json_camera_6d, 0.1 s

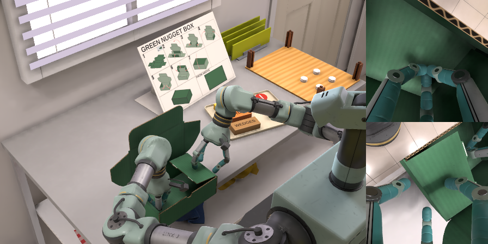R 69 136 1550, -33 88 34, -91 -40 14, 63, tips 0 -39 147, 35 20 146, -34 19 146. L -81 262 1501, -1 78 63, 18 62 -76, 0, tips 0 7 145, 7 -3 146, -6 -4 146. Base. Camera 1164, 0 -78 -63
{"right": {"position": [0.069, 0.136, 1.550], "rotation": [-0.260, 0.264, -0.929, -0.907, -0.396, 0.141], "gripper": 0.063, "thumb": [0.000, -0.039, 0.147], "index": [0.035, 0.020, 0.146], "middle": [-0.034, 0.019, 0.146]}, "left": {"position": [-0.081, 0.262, 1.501], "rotation": [0.983, -0.111, 0.146, 0.183, 0.622, -0.761], "gripper": 0.000, "thumb": [0.000, 0.007, 0.145], "index": [0.007, -0.003, 0.146], "middle": [-0.006, -0.004, 0.146]}, "base": [0.000, 0.000, 0.000]}

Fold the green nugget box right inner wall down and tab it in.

{"right": {"position": [0.063, 0.153, 1.558], "rotation": [-0.300, 0.393, -0.869, -0.931, -0.320, 0.177], "gripper": 0.030, "thumb": [0.000, -0.030, 0.144], "index": [0.024, 0.013, 0.143], "middle": [-0.023, 0.014, 0.143]}, "left": {"position": [-0.080, 0.268, 1.504], "rotation": [0.983, -0.113, 0.145, 0.184, 0.617, -0.765], "gripper": 0.000, "thumb": [0.000, 0.006, 0.145], "index": [0.004, -0.004, 0.145], "middle": [-0.003, -0.003, 0.145]}, "base": [0.000, 0.000, 0.000]}
